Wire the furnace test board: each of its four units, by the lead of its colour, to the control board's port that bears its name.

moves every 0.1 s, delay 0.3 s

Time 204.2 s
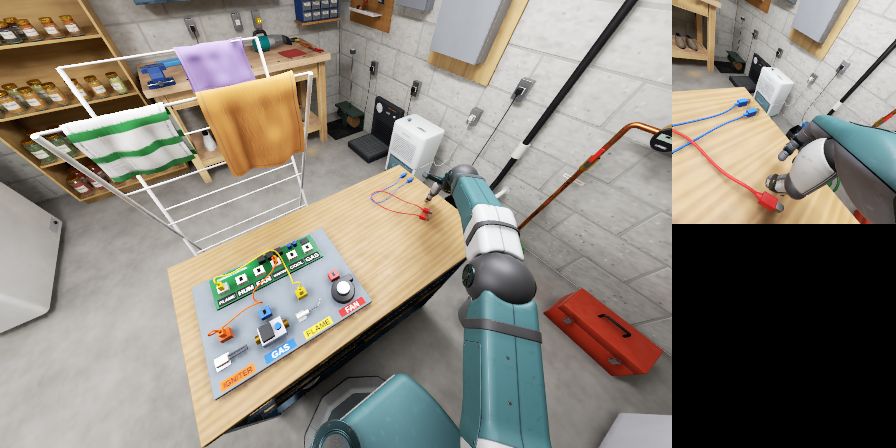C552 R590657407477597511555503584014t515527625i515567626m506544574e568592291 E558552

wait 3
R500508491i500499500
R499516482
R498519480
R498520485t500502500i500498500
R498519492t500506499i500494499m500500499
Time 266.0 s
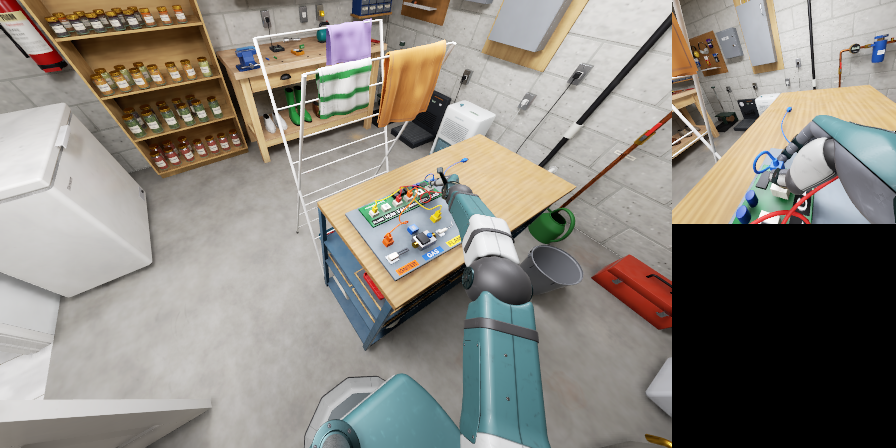C552 R598653424463563568588501547002t515535624i516559625m507545564e570596291 E558552

R500503500t500507498i501494498
Rt500509497i502492498
Rt500511496i502491497m500500499
Rt500512496i502489496
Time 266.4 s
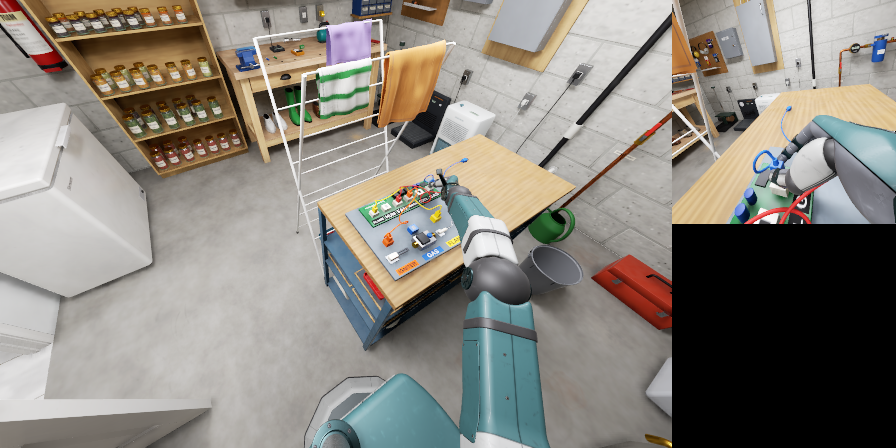C552 R598655424463563568588501547002t515535624i516558625m507545564e571597292 E558552

R499502500t501520492i503480491m500501500
Rt503532485i505469484m500500501
R499502500t504535482i506467481
R500503500m500500499
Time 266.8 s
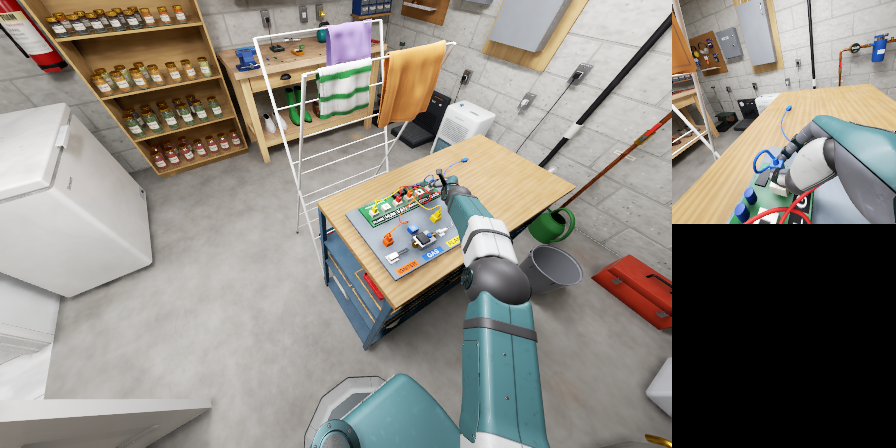C552 R598655424463563568588501547001t516536624i517558625m507545563e571597292 E558552

R499505500
R499508499499500501500
R498511499
R498513499
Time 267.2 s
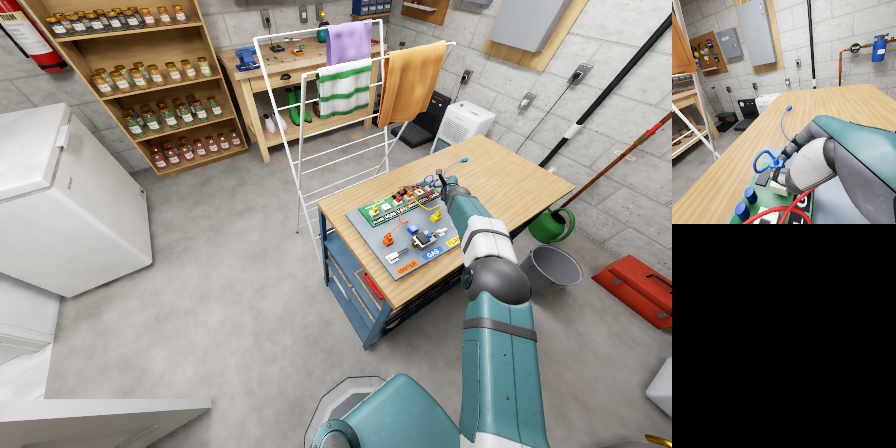C552 R598655424463562569588501547000t515537624i516558624m507545563e570597292 E558552

R498516499
R497518499
R497518500
R497515499
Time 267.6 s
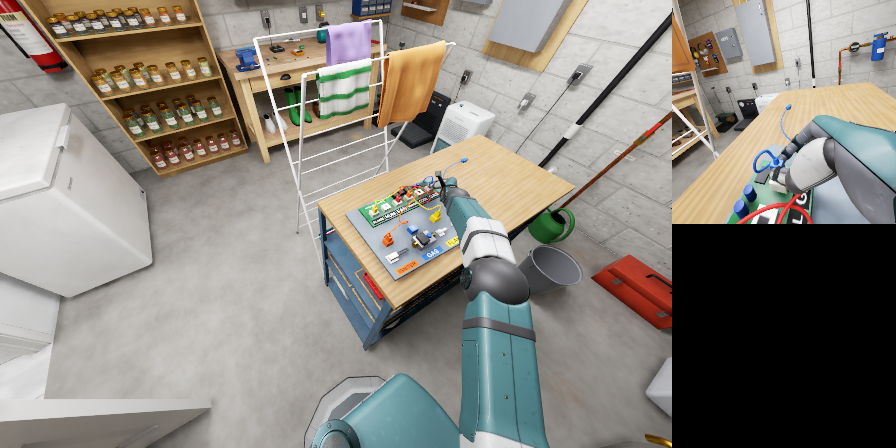C552 R598657424462562569588501547000t516537623i516558625m507545563e571598292 E558552

R497512499
R498506500
R499502500
R499499500
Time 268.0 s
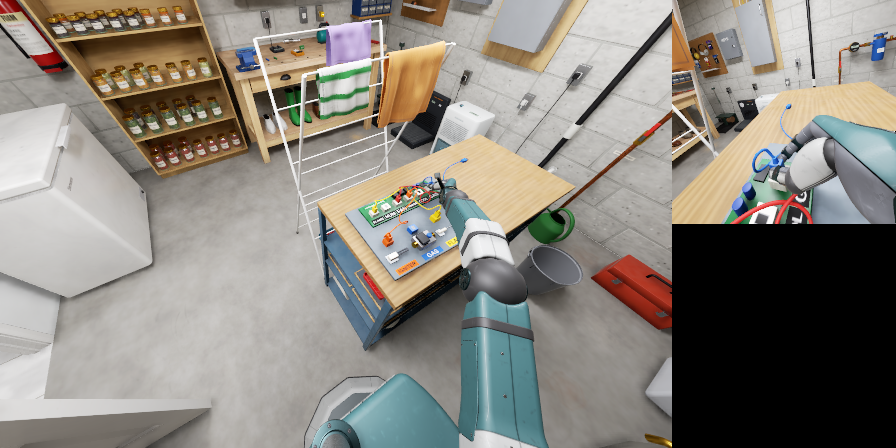C552 R597658425463561569588501547000t517537623i516558625m507545563e571599293 E558552

R499499500
R499499500
R500499499500500500500
hold
